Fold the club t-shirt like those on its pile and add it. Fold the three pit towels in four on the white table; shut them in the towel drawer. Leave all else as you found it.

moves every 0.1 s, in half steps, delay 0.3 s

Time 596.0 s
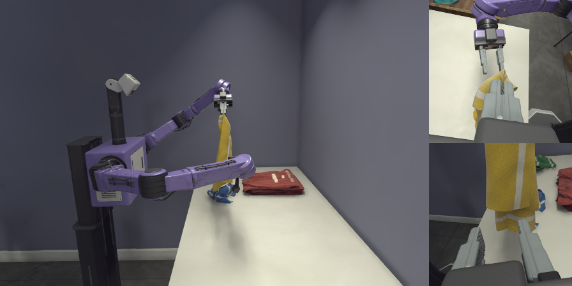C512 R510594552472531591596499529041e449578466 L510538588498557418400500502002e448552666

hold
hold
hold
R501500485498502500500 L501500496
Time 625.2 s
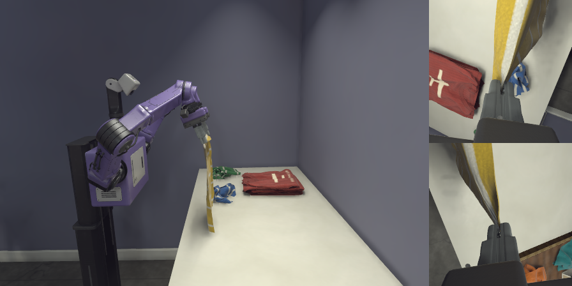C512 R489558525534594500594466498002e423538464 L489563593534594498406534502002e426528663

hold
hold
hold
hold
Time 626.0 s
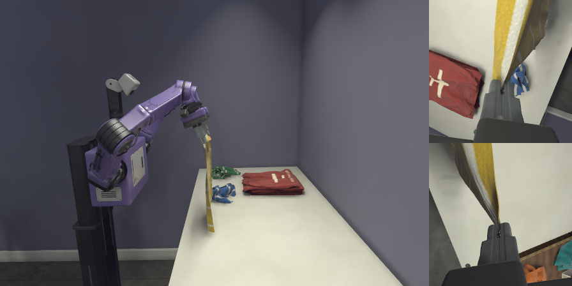C512 R489558525534594500594466498002e423538464 L489563593534594498406534502002e426528663

hold
hold
hold
hold
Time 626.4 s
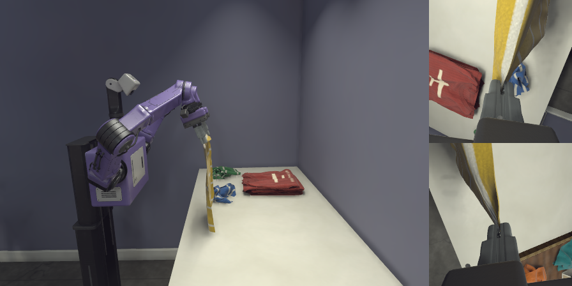C512 R489558525534594500594466498002e423538464 L489563593534594499406534502002e426528663

hold
hold
hold
R485500499500500502500e499504494 L486500501500500502500e499502504
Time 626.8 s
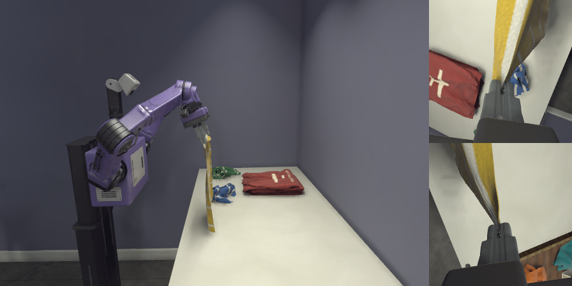C512 R489558525534594500594466498002e423538464 L489563593534594498406534502002e426528663

R469500501 L469500501501500504500e494500508
R447502500499500506500 L449500500501500506500
R431502502500500508500 L432502500502500508500
R420504503500500510500 L422502500502500510500e475496514
R417504503500500510500 L418506499501498512500e486504518
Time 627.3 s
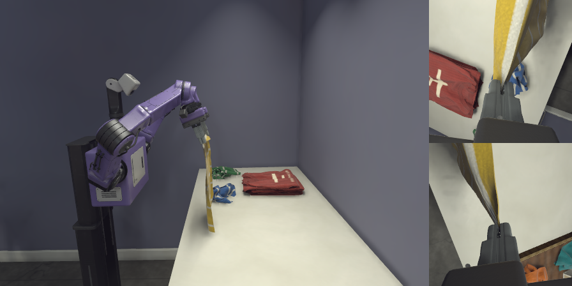C512 R487558525533594500594467498002e422538463 L488563593534594499406534502002e426528664

R417510503499500513500 L420510501501500512500e488506519
R418514503499500513500e475506481 L420516501501500512500e493510522
R422524502499500515500e485516479 L422524502501500514500e497512523
R426532501501500512500e489520478 L426534501501500514500e499514521
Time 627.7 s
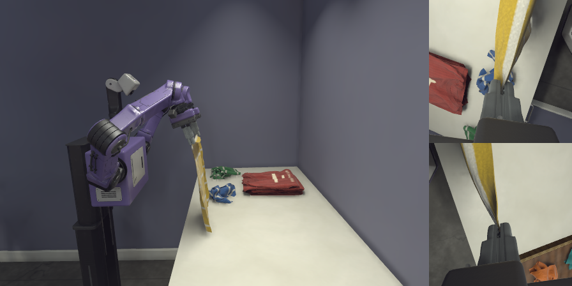C512 R475559526529596500596471498002e417538460 L476564592529596499404529502002e422527666

R442548499501500514500 L443548501499500515500e502514518
R461560499499500515500 L461560501501500514500e510516516
R482572500499498515500 L482570500501500512500
R502574501500500510500 L502574500500500510500
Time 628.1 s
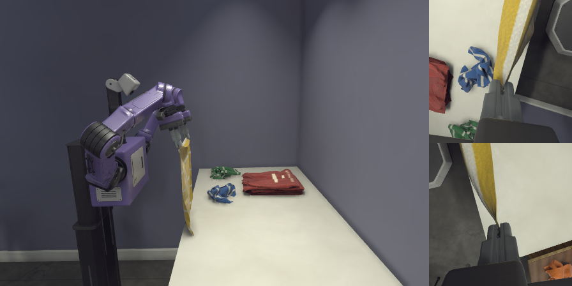C512 R461562526523597500597477498002e413539457 L463567593523597500403523502002e421529670

R527564502500500508500 L527564500500500510500
R547548499500500508500 L547548499500500508500
R564534499500500508500 L564534499500500508500
R572526499501500506500 L572526499499500506500
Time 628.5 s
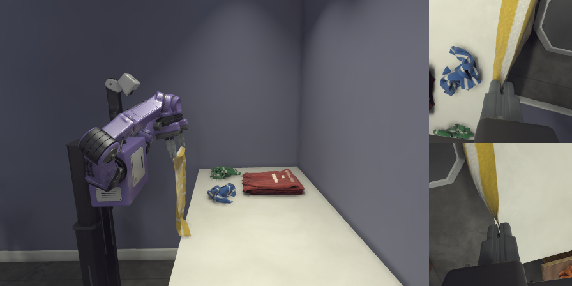C512 R457572526516599500599484498002e414543454 L458577593516599500401516502002e424532672

R576522498501500504500 L576522500499500504500
R576524498501500504500 L576522500499500504500
R574526499 L574526499
R572532499501500504500 L571532497501500504500
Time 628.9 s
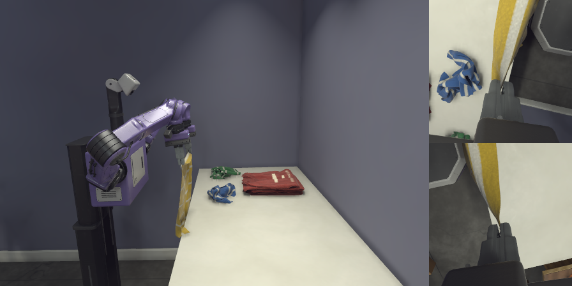C512 R466580526510599500599490498002e419545455 L467585592511599500401510502002e430534670

R569538498 L569538498
R567542498500500502500 L567542498501500504500
R566544499499500502500 L566544499
R564546499499500502500 L564546499499500502500
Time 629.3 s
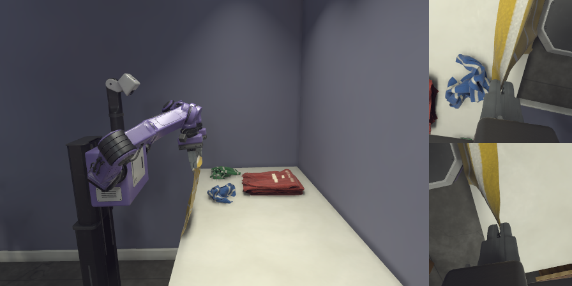C512 R478585526508600500600492498002e426546459 L480590592508600500400508502002e436537666

R564546499501500504500e542526519 L562546500499500502500
R564548499e542528519 L562548500
R564548499500500502500e540528519 L562550500500500502500
R561550498500500502500e540526523 L564550499501500504500
